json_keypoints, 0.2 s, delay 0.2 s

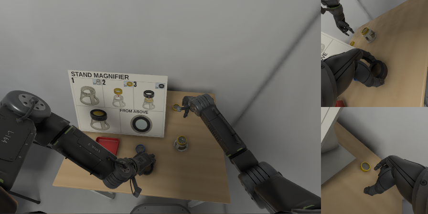R 571 -116 70, 1 13 -99, 100 2 1, 39, tips 12 4 105, 13 74 105, 5 36 63, -8 34 56, -18 32 50. L 309 59 20, 0 0 -100, -73 68 0, 51, tips 12 -8 104, 20 -71 105, 5 -72 105, -8 -36 47, -18 -35 42. Base. Head 0 54. Camera 127 0 708, 59 0 -81, 0 -100 0
{"right": {"points": [570.3, -132.4, 188.8, 541.7, -116.7, 69.6, 600.4, -115.7, 70.1], "thumb": [12.5, 4.0, 104.6], "index": [12.7, 74.2, 105.4], "middle": [4.9, 36.3, 62.5], "ring": [-8.4, 33.6, 55.7], "little": [-17.6, 32.4, 50.0]}, "left": {"points": [308.6, 58.8, 139.7, 283.0, 82.9, 19.6, 335.0, 34.8, 19.8], "thumb": [12.4, -8.1, 104.3], "index": [19.8, -71.4, 105.5], "middle": [5.0, -71.7, 105.5], "ring": [-8.3, -35.8, 46.6], "little": [-18.1, -35.1, 42.4]}, "base": [0.0, 0.0, 0.000], "head": [0.000, 0.942]}

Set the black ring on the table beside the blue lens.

{"right": {"points": [619.5, -93.8, 189.8, 591.4, -100.4, 69.7, 646.5, -80.1, 70.1], "thumb": [12.6, 4.1, 104.6], "index": [12.1, 74.3, 105.2], "middle": [4.8, 37.1, 62.6], "ring": [-8.5, 33.9, 56.0], "little": [-17.3, 32.2, 49.9]}, "left": {"points": [307.8, 59.2, 135.1, 280.1, 85.0, 15.0, 336.1, 33.3, 15.2], "thumb": [12.2, -6.0, 104.4], "index": [19.8, -74.3, 105.5], "middle": [5.0, -74.6, 105.7], "ring": [-8.5, -35.3, 47.2], "little": [-17.4, -34.2, 43.0]}, "base": [0.0, -0.1, 0.000]}
